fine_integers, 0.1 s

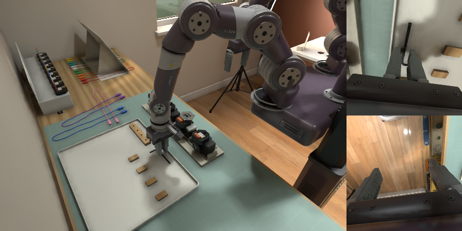R 347 44 220, 0 0 -100, 0 100 0, 94. L 248 505 32, 0 0 -100, -3 100 0, 17. Base. Camera -256 793 657, 65 -44 -62, -56 -83 0
34749,4396,22044,4,-31398,27,9400,24818,50452,3218,458,-31406,36,1686,0,0,0

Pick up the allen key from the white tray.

34781,4452,22032,3,-31388,34,9400,24862,50459,1794,610,-31379,14,1686,7,0,0
